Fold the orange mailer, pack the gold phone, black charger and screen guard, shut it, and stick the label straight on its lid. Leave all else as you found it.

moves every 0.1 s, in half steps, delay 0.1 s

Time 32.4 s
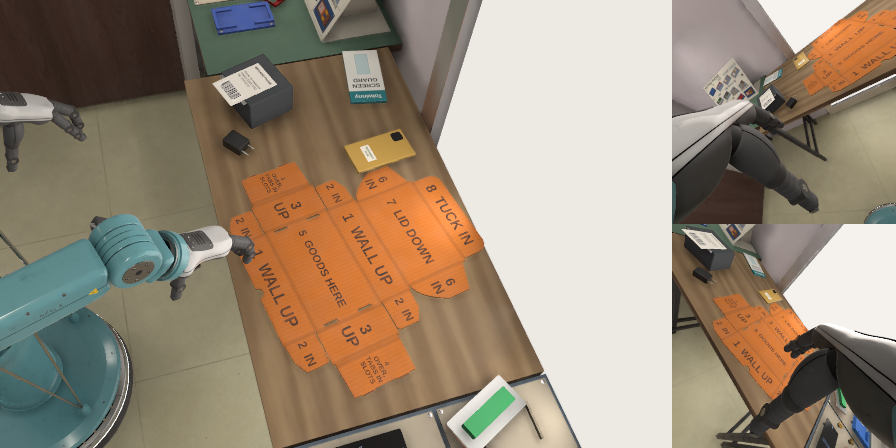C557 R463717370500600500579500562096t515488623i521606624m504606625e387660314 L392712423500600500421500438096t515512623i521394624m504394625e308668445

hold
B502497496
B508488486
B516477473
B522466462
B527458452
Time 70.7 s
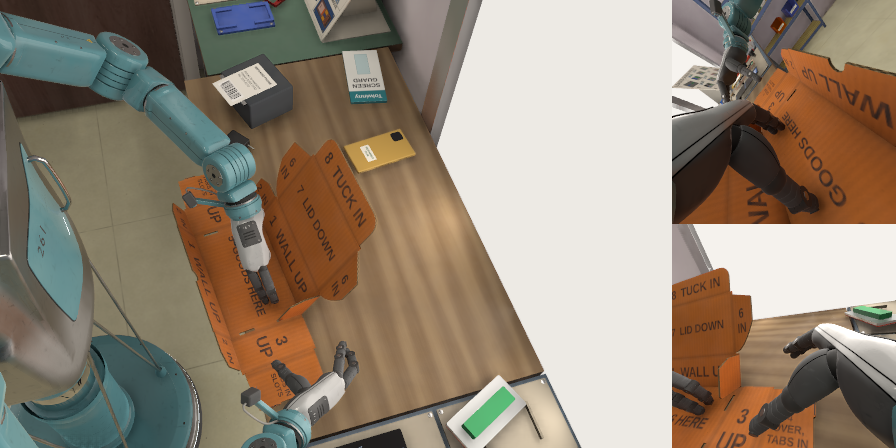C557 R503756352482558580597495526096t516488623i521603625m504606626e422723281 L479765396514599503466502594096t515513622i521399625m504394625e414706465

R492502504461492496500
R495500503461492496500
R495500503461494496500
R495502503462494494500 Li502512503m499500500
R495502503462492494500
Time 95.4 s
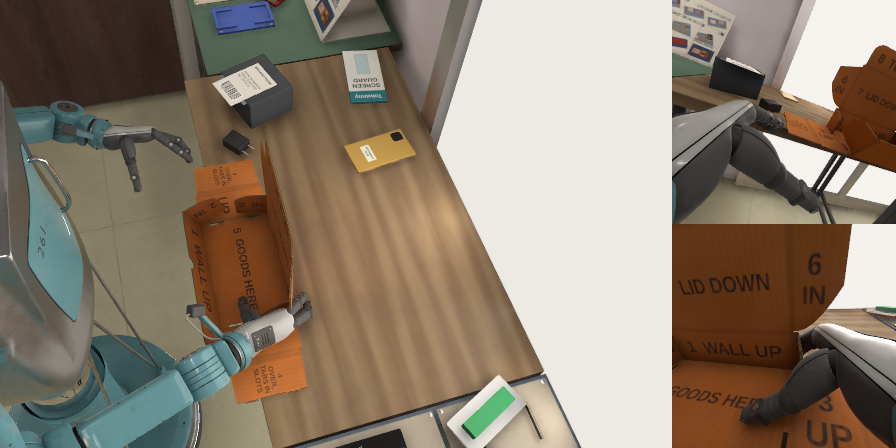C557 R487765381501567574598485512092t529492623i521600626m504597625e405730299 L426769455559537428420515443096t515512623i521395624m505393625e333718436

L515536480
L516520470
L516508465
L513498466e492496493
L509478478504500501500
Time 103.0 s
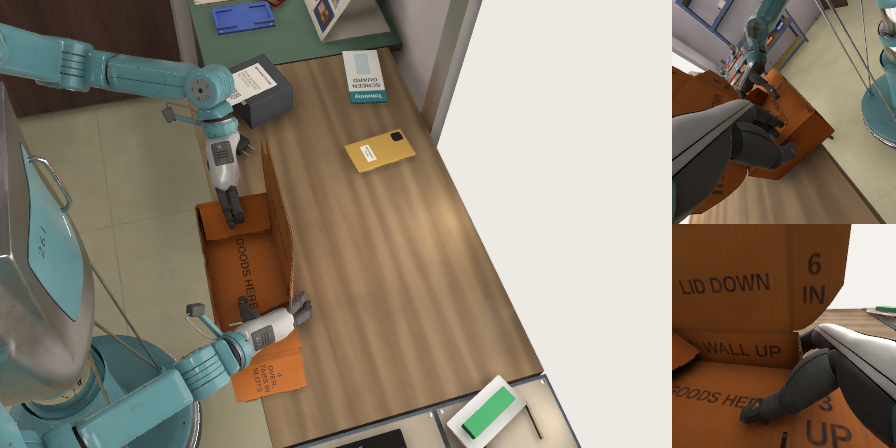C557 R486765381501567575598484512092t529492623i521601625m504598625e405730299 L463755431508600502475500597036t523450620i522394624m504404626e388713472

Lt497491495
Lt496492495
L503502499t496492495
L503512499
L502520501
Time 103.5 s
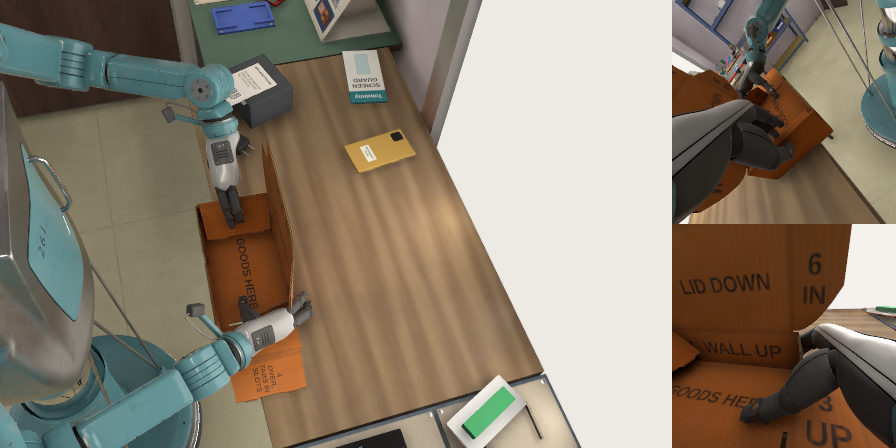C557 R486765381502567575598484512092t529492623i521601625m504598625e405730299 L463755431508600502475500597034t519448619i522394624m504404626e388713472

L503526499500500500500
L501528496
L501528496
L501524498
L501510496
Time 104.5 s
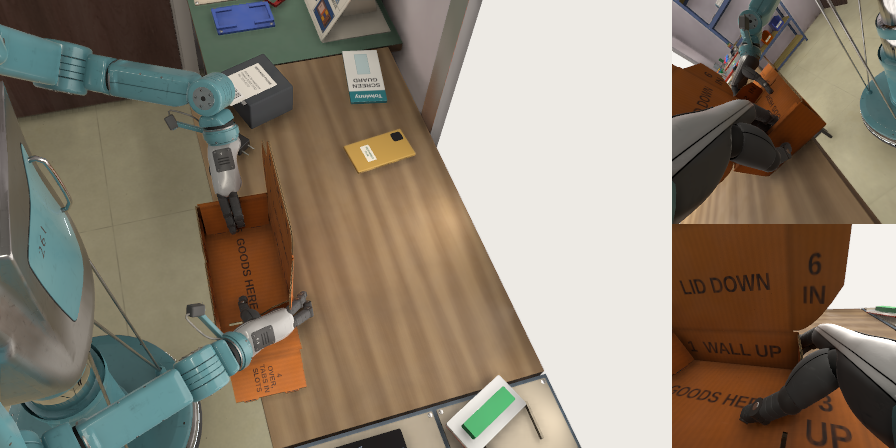C557 R486765381502567575598484512092t529492623i521601625m504598625e405730299 L463760432508600502475500597031t516446618i522394624m504407626e388714471

Lt504492496
L501500498t503490494i500503500m500514499
Lt503489494i500515504
Lt503488493i502515503
Lt503487493i503515503
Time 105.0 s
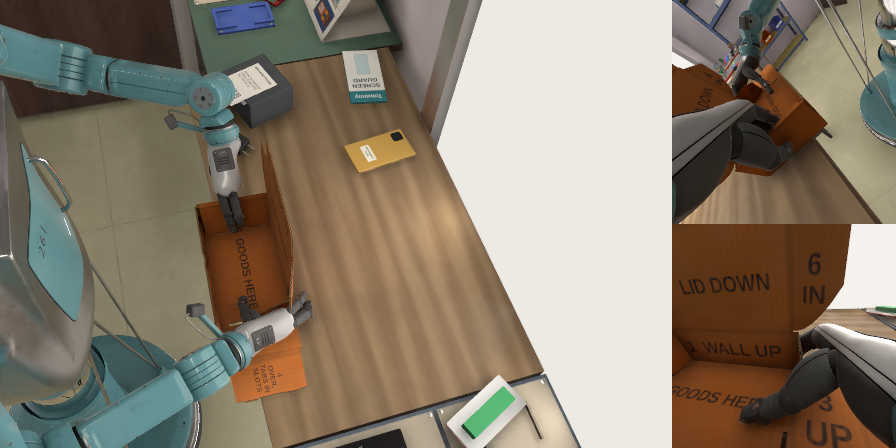C557 R486765381501567575598484512092t529492623i521601625m504598625e405730299 L463760432508600502475500597026t519446618i522399625m505411626e388714471

Lt503486492i501515501
Li500515501
Li500515500
Lt502485491i500515500
Li500515500
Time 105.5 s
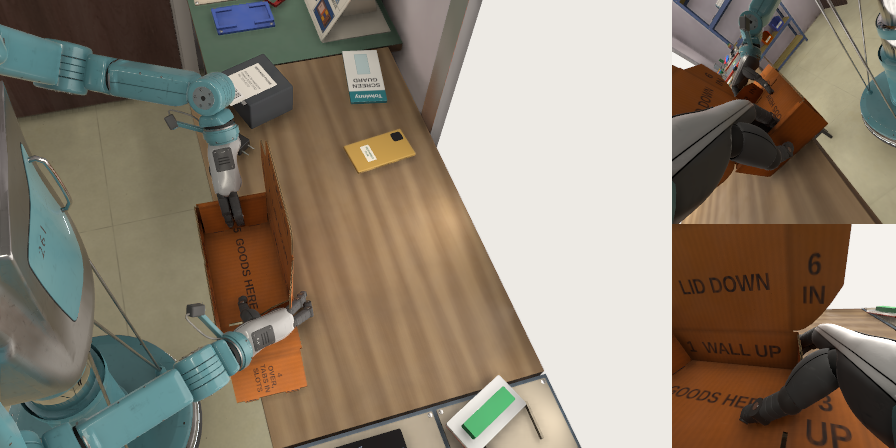C557 R486765381501567574598484512092t529492623i521601625m504598625e405730299 L463760432508600502475500597018t519446619i524413628m505413626e388714471

hold
hold
L501492498
L501484498
L503484497t499496497
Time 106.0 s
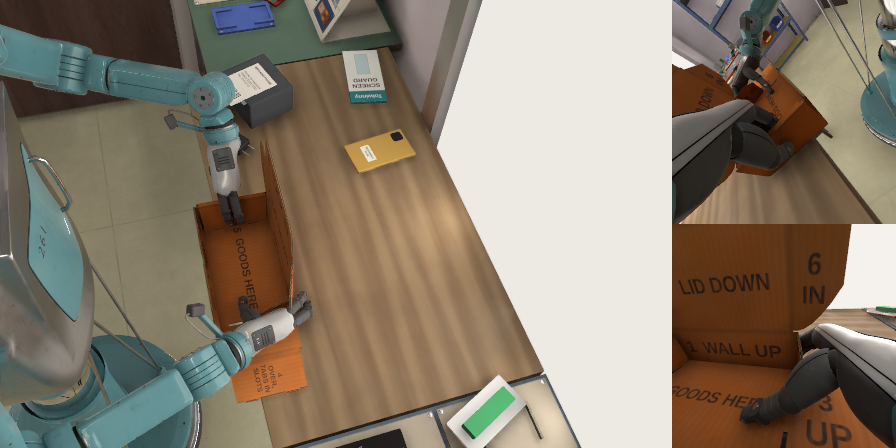C557 R486765381501567574598484512092t529492623i521600626m504598625e405730299 L463760432508600502475500597014t519446619i525416628m505417626e388714472

Lt499493495
L503496499t499492494i499511499
Lt500488492i499511499m500505499
Lt500485491i499512499m500507499
Lt500482489m500508499
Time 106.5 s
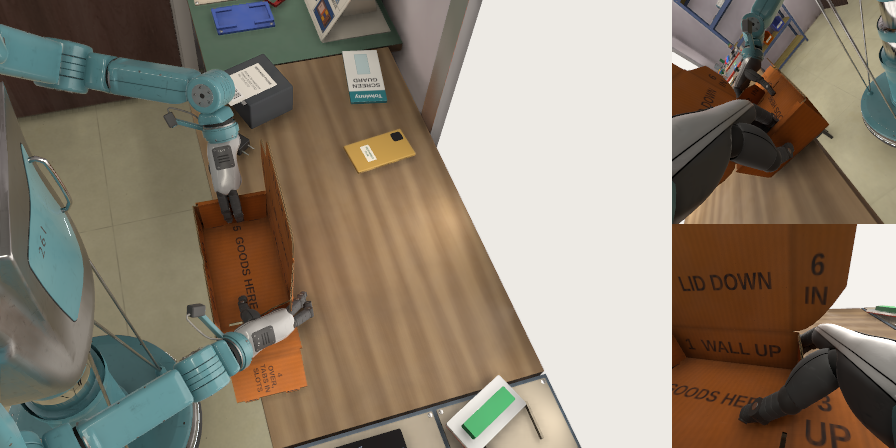C557 R487765381501567575598485512092t530492623i521600626m504598625e405730299 L463758431508600502475500597013t519447618i525419628m504419625e388713472

L501496503t501479487
hold
hold
L503496499
Lt498499499
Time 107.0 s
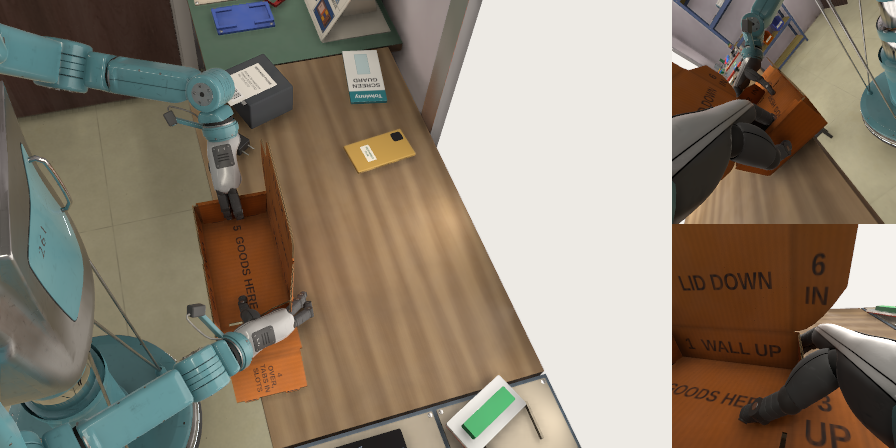C557 R487765381501567575598485512092t530492623i521600626m504598625e405730299 L463758432508600502475500597005t518443617i525423628m504423625e388713472

Lt499499498i499510499
L503504497t499498497i499511498
L502518501t500493495i499510499m500505499
L500524500t502488492i498510498m500506498
L500522500t503484490i498511498m500508498
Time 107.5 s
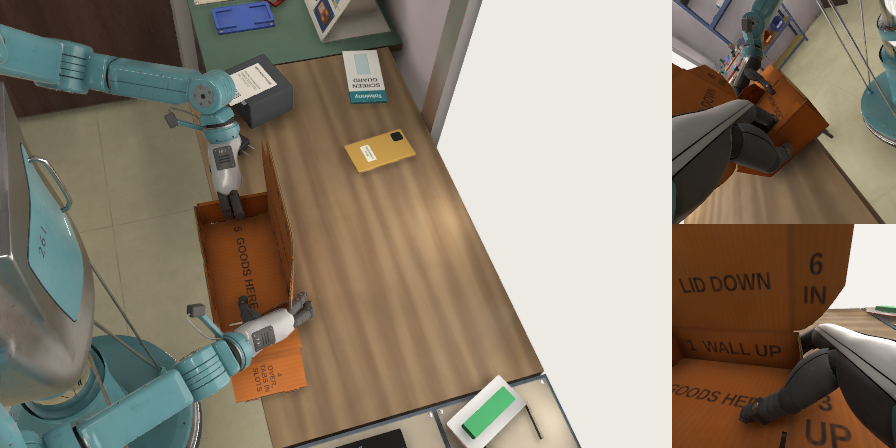C557 R487766381502567575598484512092t530492623i521600626m504598625e405730299 L463759432508600502475500597005t517447618i524427628m504426625e388714472

L500526500t504482490i498512498
L500530500t501496499
L498530499t502492498
Lt502489496
Lt503485493
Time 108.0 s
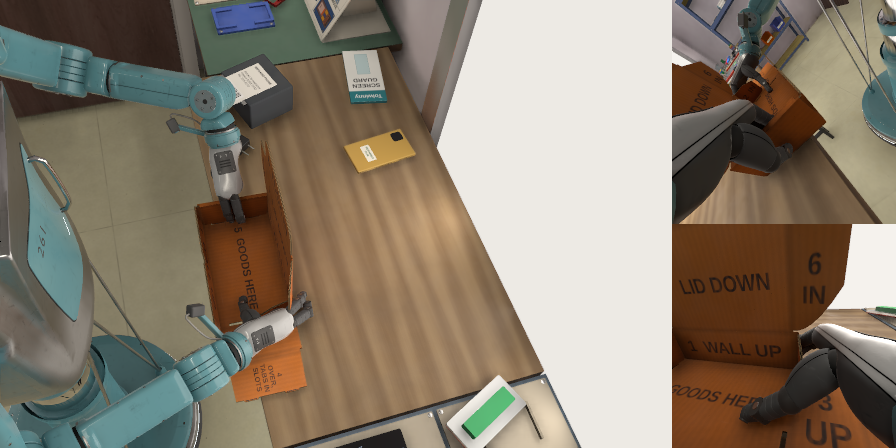C557 R486766381502567574598484512091t530493623i521600625m504598625e405730299 L463763431509600501475501597004t517448619i523429628m504428624e388714470

Lt504481490
Lt505479486
L497514501t498513503i501488500m500490500
Lt498516503i500488500
Lt498520505i500487500m501491499
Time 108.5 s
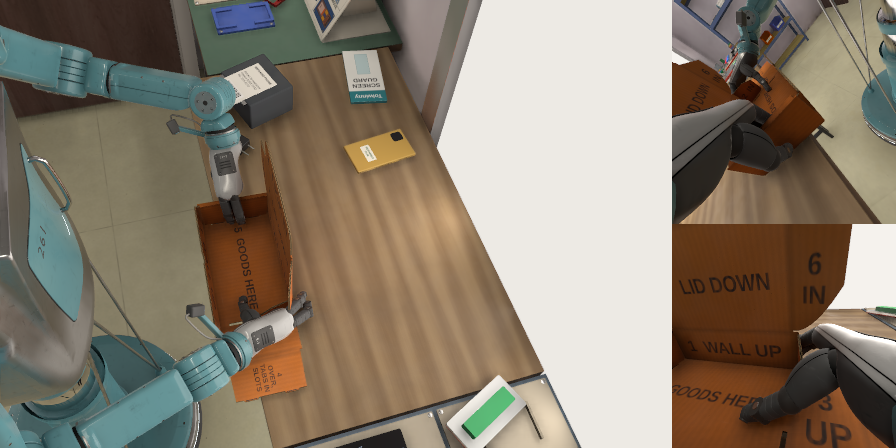C557 R486766381502567574598484512091t530493623i521600625m504598625e405730299 L463764432509600501475501597010t517450620i523426628m504424624e388715470

Lt497520503i500485499m500492499
Lt496519502i501485499m500497500
Li501487499
Lt498507500i502496500m500502500
Lt499502500i502506501
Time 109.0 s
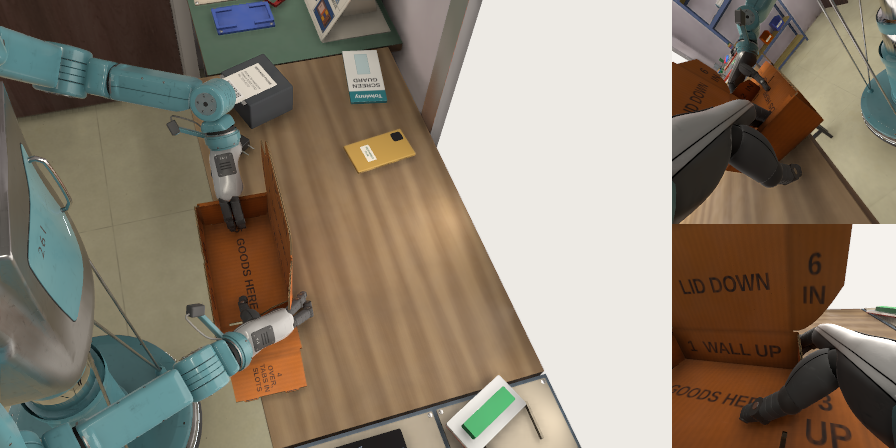C557 R486766381502567574598484512091t530493623i521600625m504598625e405730299 L463764432508600501475501597050t512477624i523410627m504416624e388715470

Li502509501m500501500
L497506501
hold
hold
L498494506
L499478508
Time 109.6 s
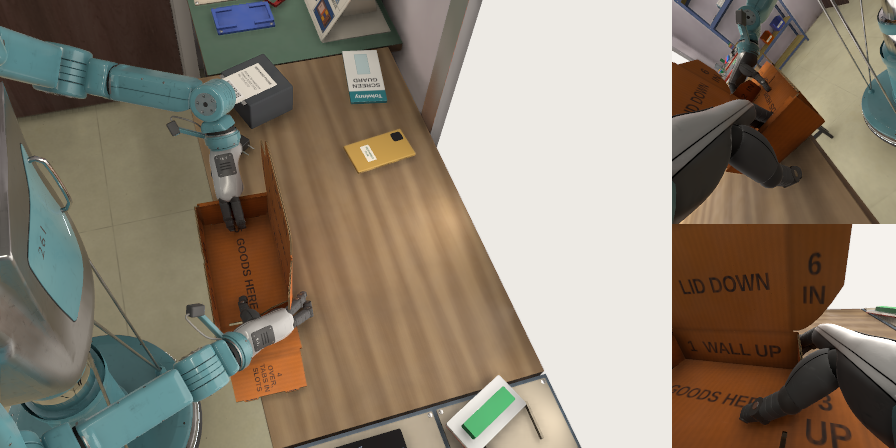C557 R486766381502567574598484512091t530493623i521600625m504598625e405730299 L463764431509600501474501597048t512478624i525414628m504417624e388715470

L503458505
L501446503t500501500m500500501
L499440502
L499440504m500500501
L498456514
